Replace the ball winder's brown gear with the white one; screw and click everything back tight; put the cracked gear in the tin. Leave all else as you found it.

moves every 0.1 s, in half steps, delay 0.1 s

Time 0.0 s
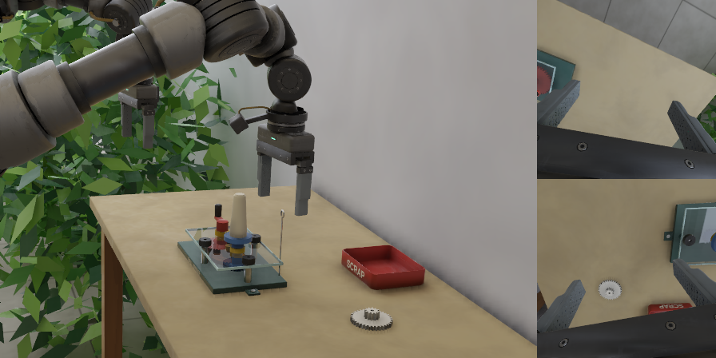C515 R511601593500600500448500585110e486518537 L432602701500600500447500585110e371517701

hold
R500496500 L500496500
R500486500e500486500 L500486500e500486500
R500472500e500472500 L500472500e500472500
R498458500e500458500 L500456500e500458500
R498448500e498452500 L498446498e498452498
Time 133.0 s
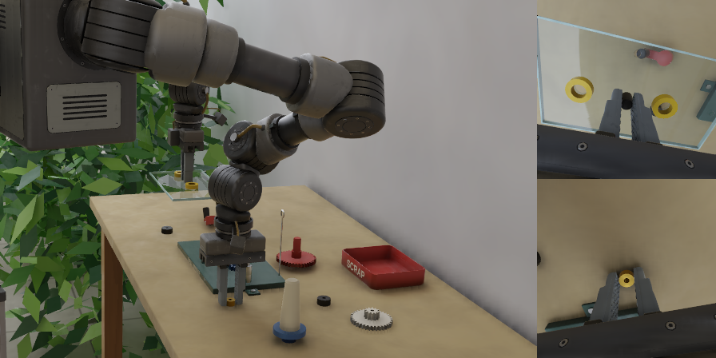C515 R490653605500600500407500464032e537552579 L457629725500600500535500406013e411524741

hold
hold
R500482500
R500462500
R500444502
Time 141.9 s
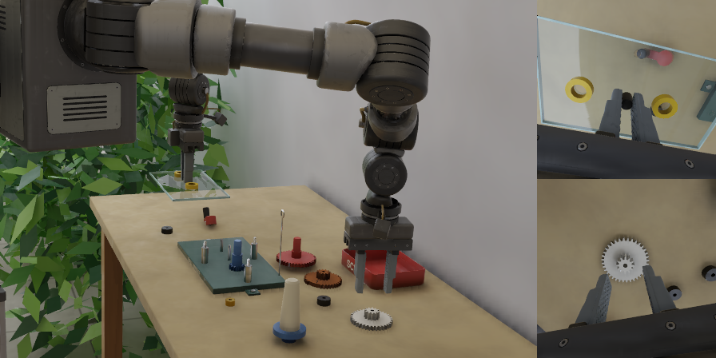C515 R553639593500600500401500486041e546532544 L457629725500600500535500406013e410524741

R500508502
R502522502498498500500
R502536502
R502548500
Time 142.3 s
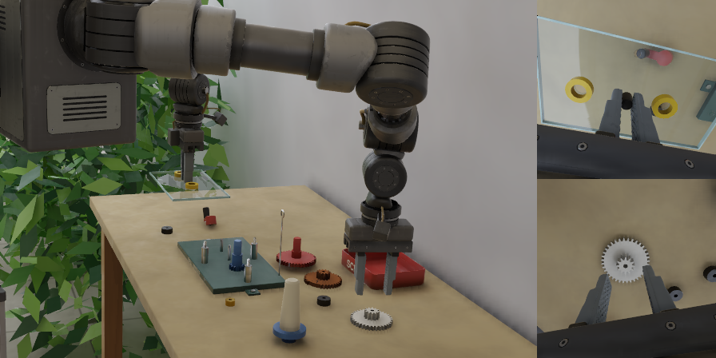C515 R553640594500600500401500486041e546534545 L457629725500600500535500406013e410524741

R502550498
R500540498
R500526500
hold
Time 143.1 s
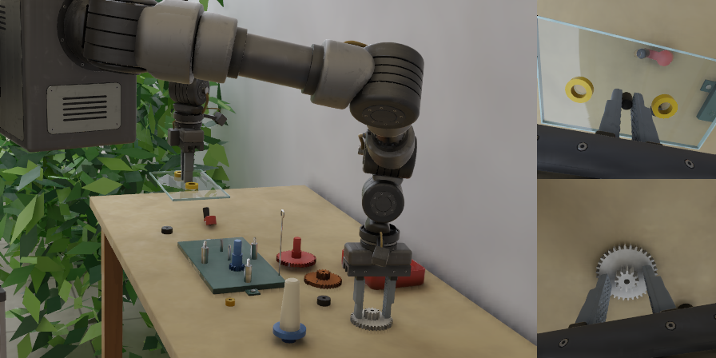C515 R554651594500600499401500485041e545541548 L457629725500600500535500406013e410524741

hold
R498498500
hold
hold
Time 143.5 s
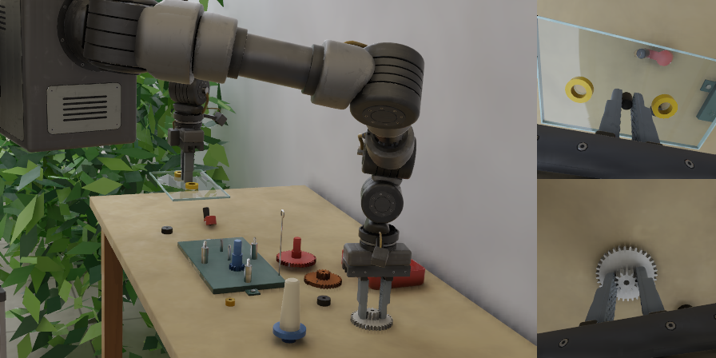C515 R554651594500600499401500485026e545541548 L457629725500600500535500406013e410524741

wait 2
R500480500
R500456500
R500428500
R498412500e505438480
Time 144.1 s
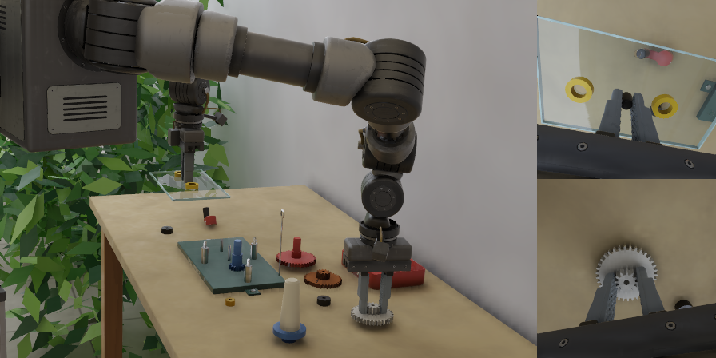C515 R554647594501600500401501485026e546539547 L457629725500600500535500406013e410524741

R498404500500500502500e505432480 Le502498500
R495402503e502436484
R479410519e500444500
R459418537
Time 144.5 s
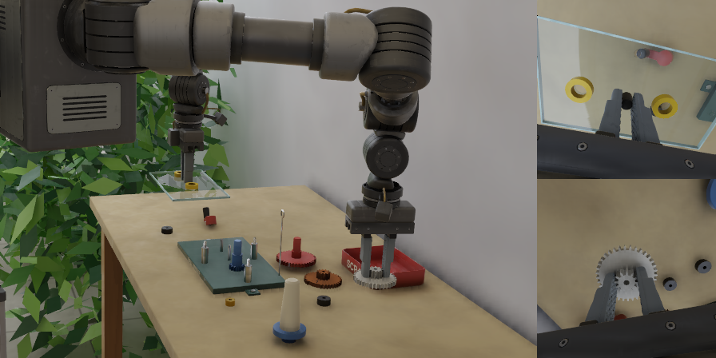C515 R553627594500600500401500485026e547524543 L457629725500600500535500406013e411524741

R433436559
R419452572
R408464582e492480586
R403470585e486480597
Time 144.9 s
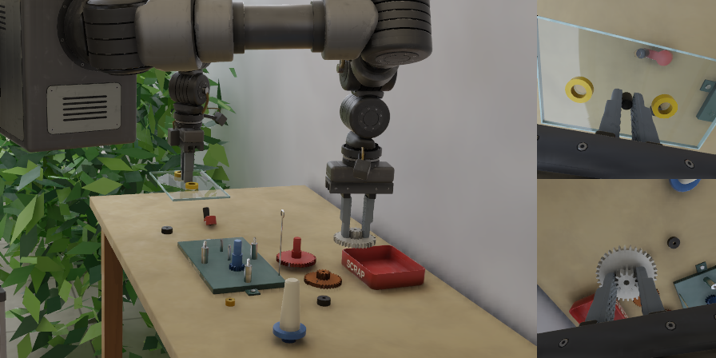C515 R540615606500600499401500485026e546518555 L457629725500600500535500406013e411524741

R401474589e482484602
R398476591e475486606
R396476591e466488610
R396476591e454468615
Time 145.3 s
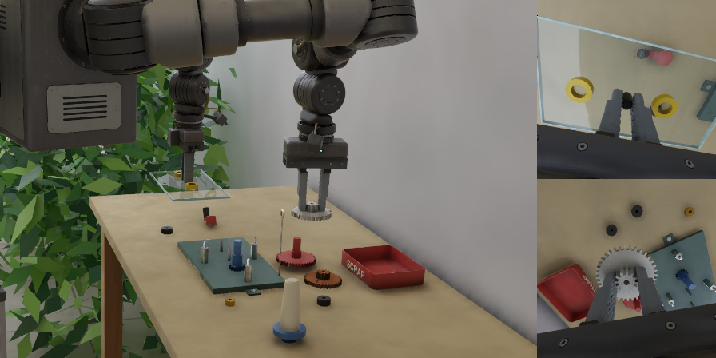C515 R523610622500600499401500485026e543516571 L457629725500600500535500406013e411524741

R397478589e443466615
R399480589e438478610
R399492587e435498604
R405506584
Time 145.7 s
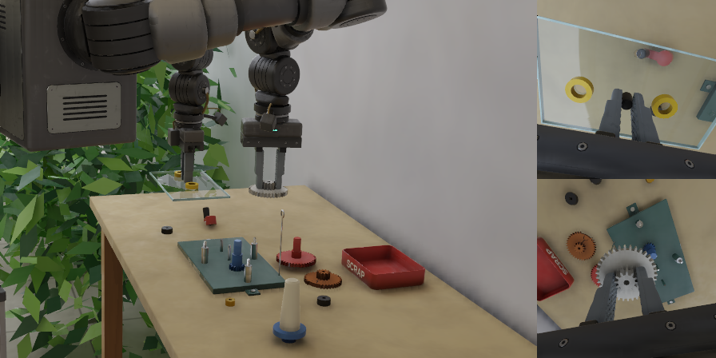C515 R503606640500600499401500485026e532510594 L457629725500600500535500406013e411524741

R427532562
R454556540
R479586519
R495606505
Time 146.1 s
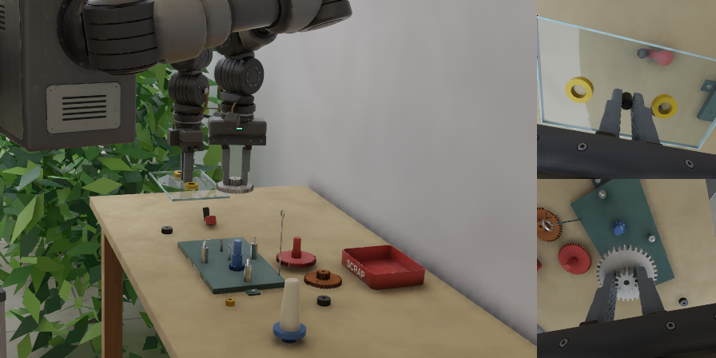C515 R487613653500600499401500485026e520520611 L457629725500600500535500406013e411524741

R500604498
R503590496
R500566498
R498542500
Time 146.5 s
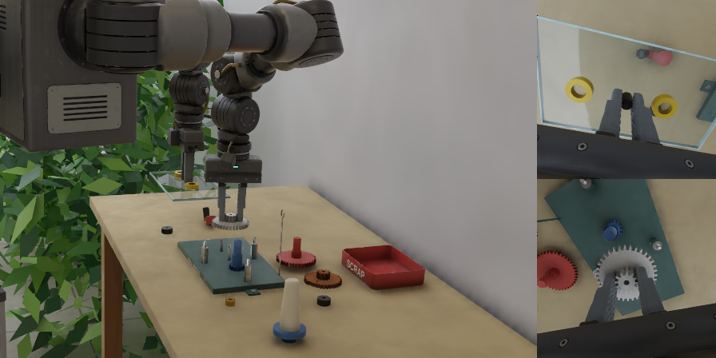C515 R487631654500600499401500485026e519531612 L457629725500600500535500406013e411524741

R500520500
hold
hold
hold
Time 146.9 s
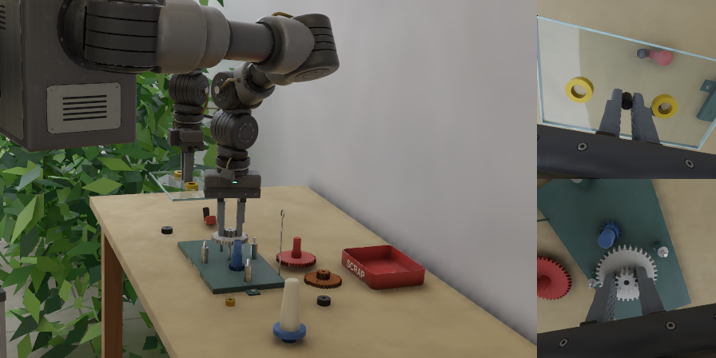C515 R487637654500600500401500485026e519536612 L457629725500600500535500406013e411524741

hold
R498508500500496500500
R498518498502490500500
R498522498
R502518498
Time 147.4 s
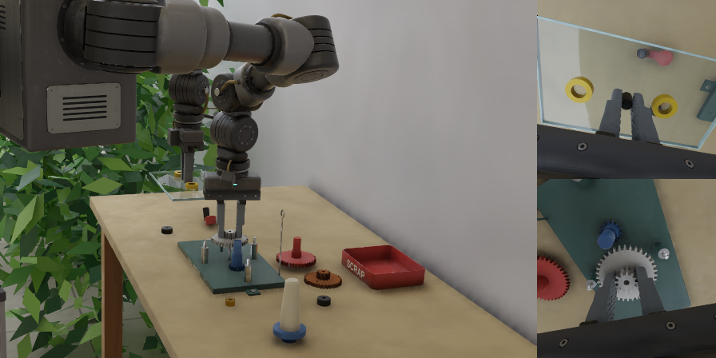C515 R487638654500600500402500482026e518537612 L457629725500600500535500406013e411524741

R500512500
hold
hold
R500498498
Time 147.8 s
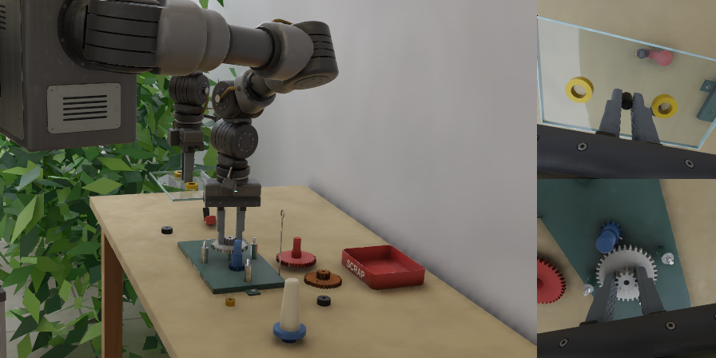C515 R487641654500600500402500481026e518539612 L457629725500600500535500406013e411524741

hold
hold
R500508498
R500516498
R500522498
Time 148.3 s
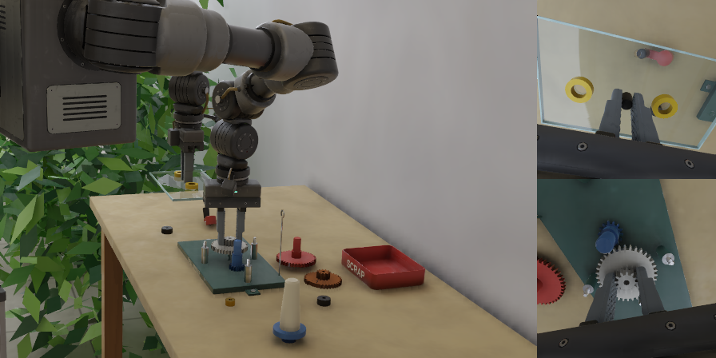C515 R487643654500600501402500481026e518540612 L457629725500600500535500406013e411524741

R500524498
R500524498
R500522498
R500514498
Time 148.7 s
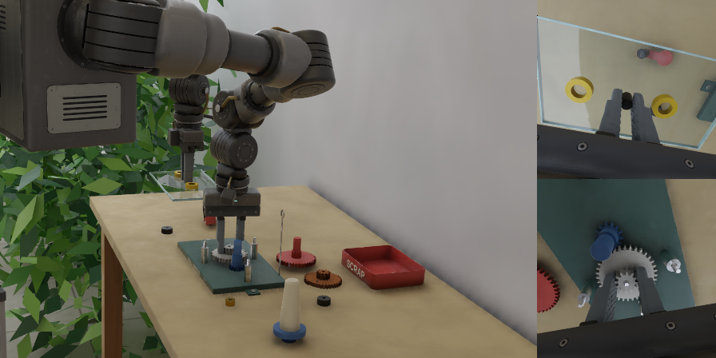C515 R487647654500600500402500481026e517543612 L457629725500600500535500406013e411524741

hold
hold
R500500498500500500515
hold
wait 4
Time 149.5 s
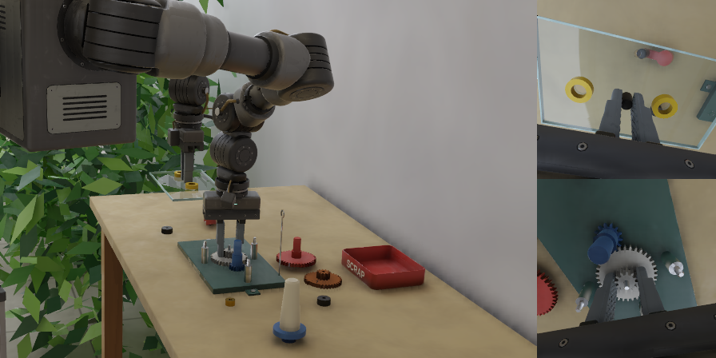C515 R487648654500600500402500481026e517544612 L457629725500600500535500406013e411524741

hold
hold
R498496500
R498480500
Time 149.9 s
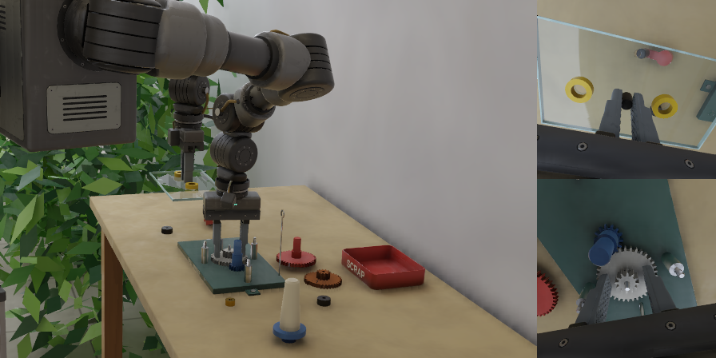C515 R487648653500600500402500481041e517544612 L457629725500600500535500406013e411524741

R500460500
R500438498
R501428494e512444498
R502434470500496500500
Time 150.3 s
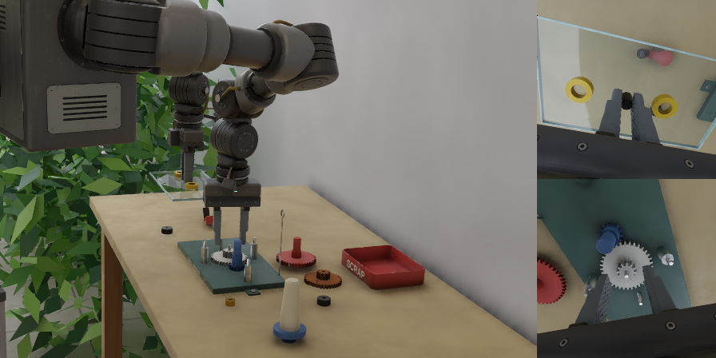C515 R487637653500600501402500481041e519537611 L457629725500600500535500406013e411524741

R504452440498494500492
R507474408498490500500
R508490388500488500500
R510504374500488500500e552498431
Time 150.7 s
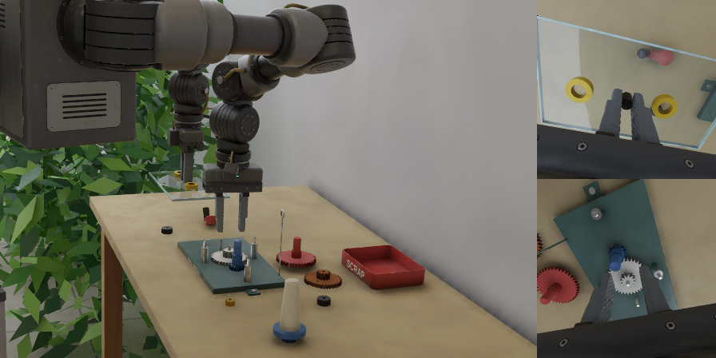C515 R488631641500600500403500476033e525531606 L457629725500600500535500406013e411524741

R508510370500488500500
R508514374498488500500
R506518384498488500500
R506526412498490502500
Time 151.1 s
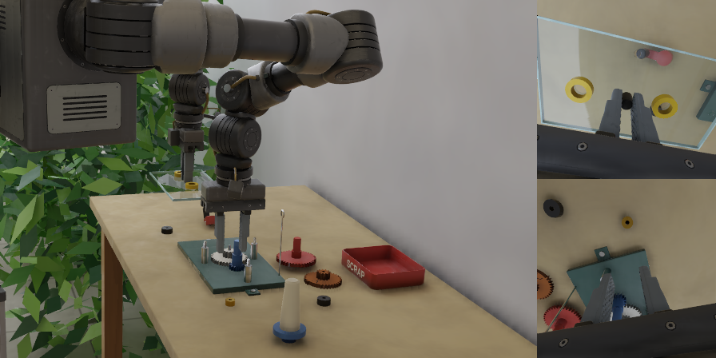C515 R490633613501600500406501467033e536534588 L457629725500600500535500406013e411524741

R504532440500494502500
R502534472500496500500
R501530490
R500518500
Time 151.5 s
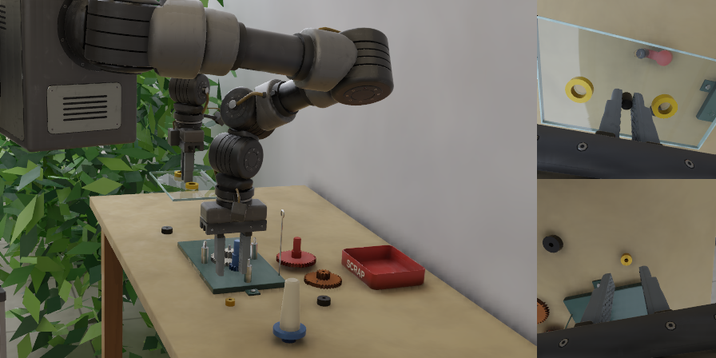C515 R490640605500600500407500464033e538540582 L457629725500600500535500406013e411524741

hold
hold
hold
R500516498
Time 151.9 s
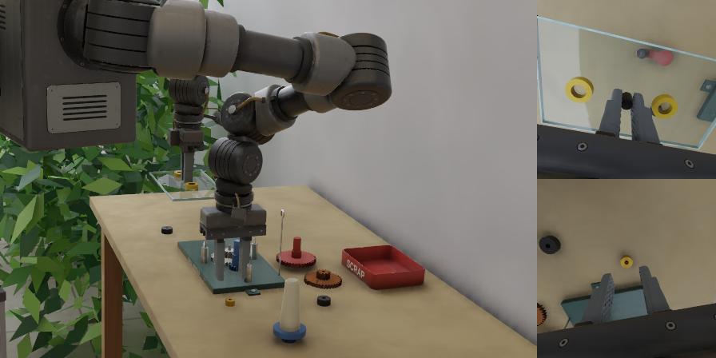C515 R490640605500600500407500464033e538541582 L457629725500600500535500406013e411524741

R500532498e498520498
R500548498
R500550498
R498546498
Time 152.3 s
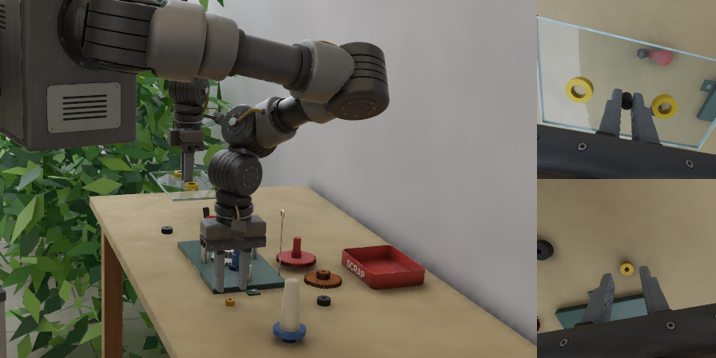C515 R490648605500600500407500464033e537547581 L457629725500600500535500406013e411524741

R500534498
R500518500
hold
hold
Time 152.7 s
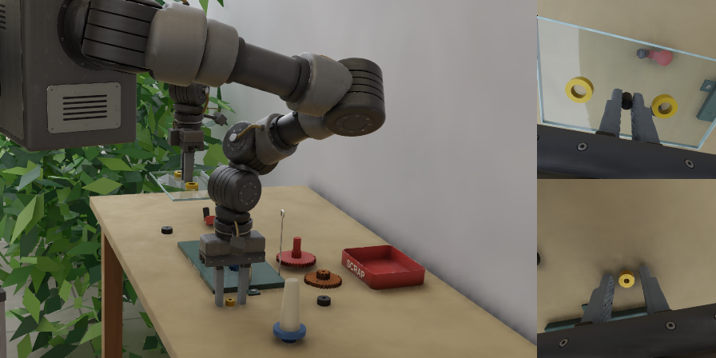C515 R490653605500600500407500464033e537551580 L457629725500600500535500406013e411524741

R500500500500502500468
hold
hold
hold
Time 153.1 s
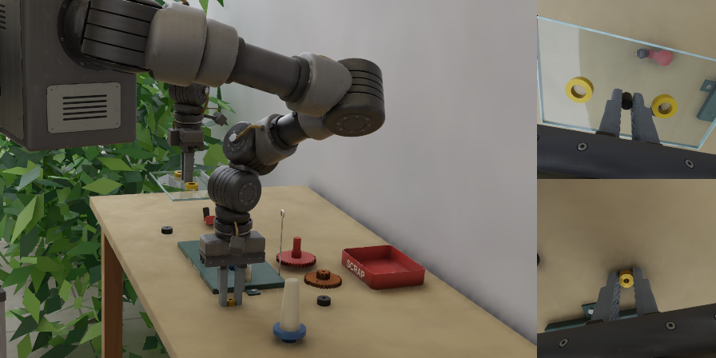C515 R490653605500600500406500465017e537551580 L457629725500600500535500406013e411524741

hold
hold
R500482500
R500462502
R497448520
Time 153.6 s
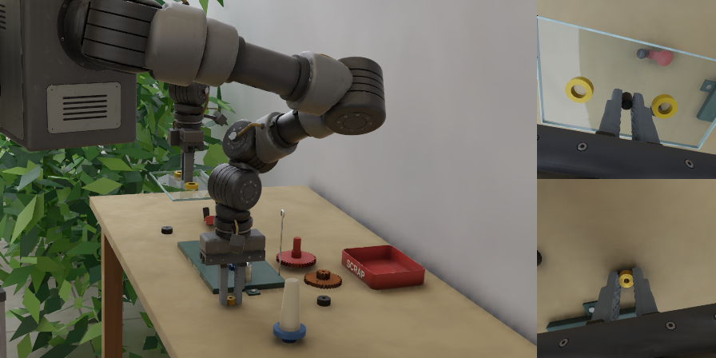C515 R490650605500600500406500465017e537549580 L457629725500600500535500406013e411524741

R496448542
R494448574
R494450600e472448573
R492450618e463450580
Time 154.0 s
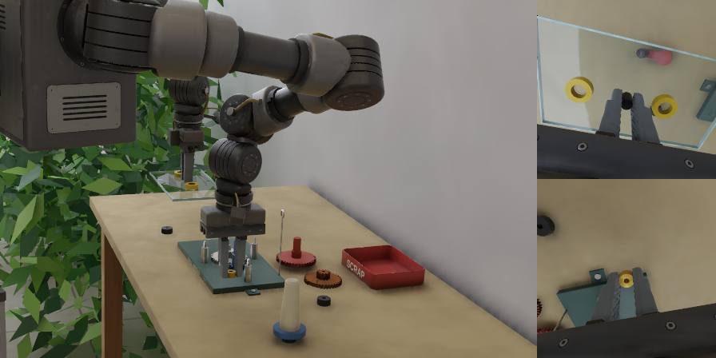C515 R490641615500600500406500465017e536542587 L457629725500600500535500406013e411524741

R491452622e459454575
R491454620e456458571
R492456616
R492468600
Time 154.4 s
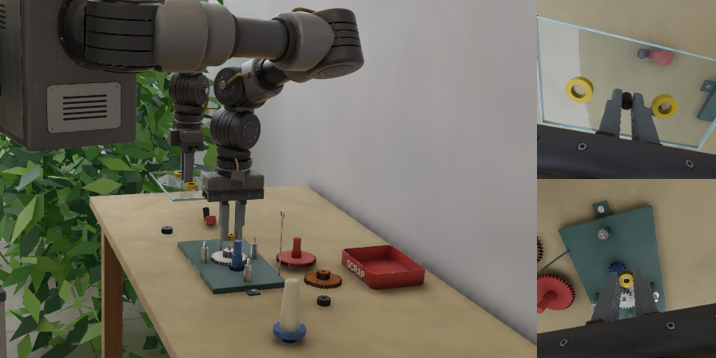C515 R488631642500600500406500465017e525531605 L457629725500600500535500406013e411524741

R495484582
R497510550
R499530524
R499538506
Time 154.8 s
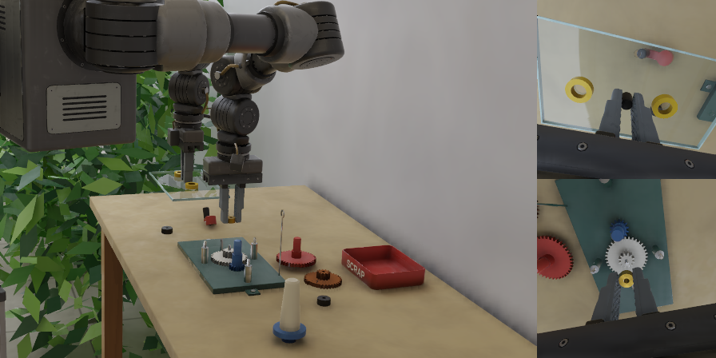C515 R487631654500600500406500465017e520532612 L457629725500600500535500406013e411524741

R502534500
R500520498
hold
hold
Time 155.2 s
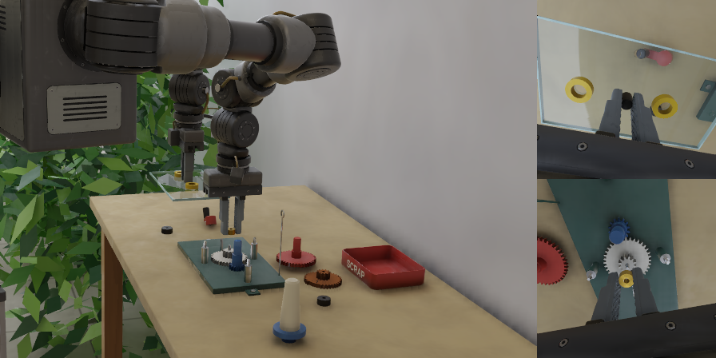C515 R487636654500600500406500465017e519536612 L457629725500600500535500406013e411524741

hold
hold
R500514500500498502500
R498528500
R498532500
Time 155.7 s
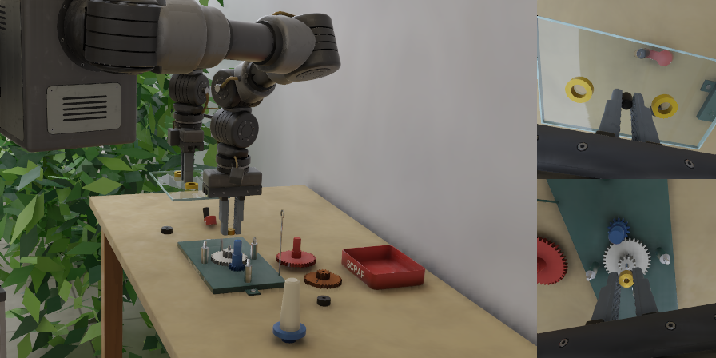C515 R487637654499600500407499464017e519538612 L457629725500600500535500406013e411524741

R500524500
R500520500
R500518498
hold
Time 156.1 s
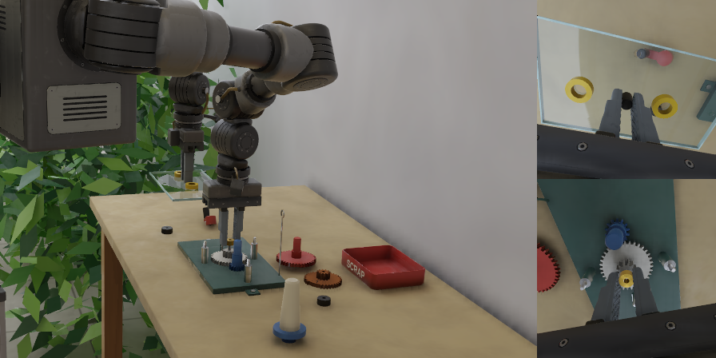C515 R487642654499600500407499464017e518540612 L457629725500600500535500406013e411524741

R498504498
hold
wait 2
R500504498
R500508498
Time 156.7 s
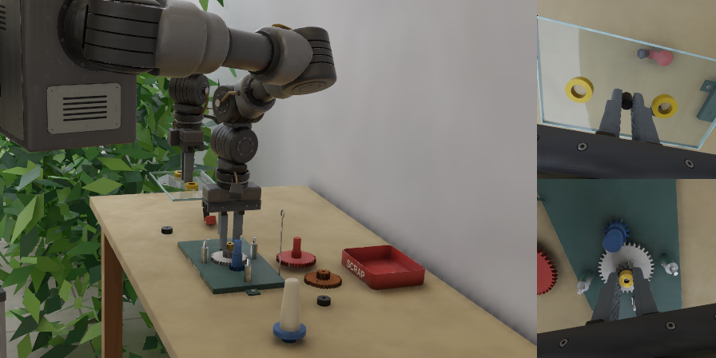C515 R487644654499600500407500464017e518542612 L457629725500600500535500406013e411524741

R500508498
R500504498500500500515
hold
hold
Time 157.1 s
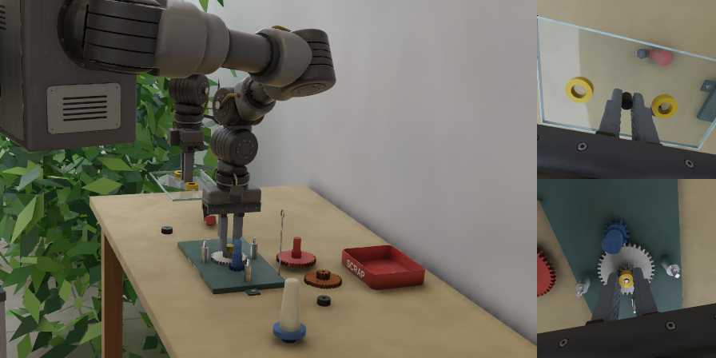C515 R487645654499600500407499464017e518542612 L457629725500600500535500406013e411524741

hold
hold
hold
R500478500e501474504
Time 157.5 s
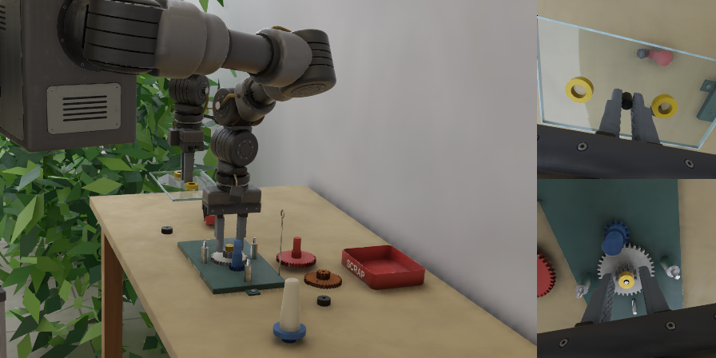C515 R487645653499600500407499464032e518543612 L457629725500600500535500406013e411524741

R502456500e506460503
R514442504
R534444505500500500503
R571450512
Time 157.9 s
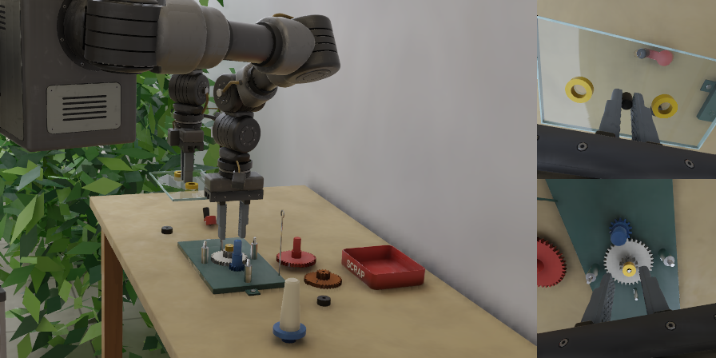C515 R490635654500600500407500464032e520534611 L457629725500600500535500406013e411524741

R607456517
R626462522
R622470521
R599488516e507486493
